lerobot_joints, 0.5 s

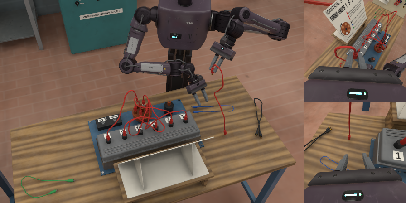R joints 33 18 -79 114 -9 -68 -123, 378 157 148, 54 47 -70, 66 -75 0, 46. L joints 111 67 -66 128 -83 14 -56, 448 168 476, 52 -37 -77, -58 -81 0, 14. Torso joints 800. Base. Camera 1649 -6 1590, -65 -7 -76, -11 99 1
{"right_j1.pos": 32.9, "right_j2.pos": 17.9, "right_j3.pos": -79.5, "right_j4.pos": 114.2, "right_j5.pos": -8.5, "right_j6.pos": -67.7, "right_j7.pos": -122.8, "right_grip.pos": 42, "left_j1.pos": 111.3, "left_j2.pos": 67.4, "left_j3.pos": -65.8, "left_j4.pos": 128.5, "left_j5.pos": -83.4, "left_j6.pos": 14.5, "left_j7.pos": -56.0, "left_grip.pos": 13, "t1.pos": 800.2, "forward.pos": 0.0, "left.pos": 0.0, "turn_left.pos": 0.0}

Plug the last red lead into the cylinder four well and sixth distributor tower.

{"right_j1.pos": 32.9, "right_j2.pos": 17.9, "right_j3.pos": -79.4, "right_j4.pos": 114.2, "right_j5.pos": -8.6, "right_j6.pos": -67.6, "right_j7.pos": -122.8, "right_grip.pos": 42, "left_j1.pos": 113.4, "left_j2.pos": 73.1, "left_j3.pos": -74.3, "left_j4.pos": 132.7, "left_j5.pos": -77.0, "left_j6.pos": 12.4, "left_j7.pos": -57.3, "left_grip.pos": 0, "t1.pos": 800.1, "forward.pos": 0.0, "left.pos": 0.0, "turn_left.pos": 0.0}
